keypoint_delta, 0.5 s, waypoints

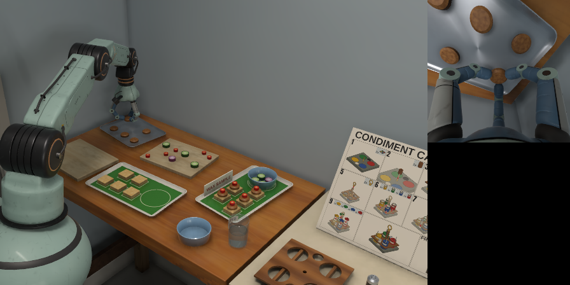R -312 831 1700, 0 100 0, -68 0 73, 26, tips 0 -22 132, 18 10 132, -17 10 132. Base. Camera 1663, 1 48 88, 100 -3 0

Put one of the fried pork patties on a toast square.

R497466393489500511512500491t500505498i494496497m506496497 B500500500
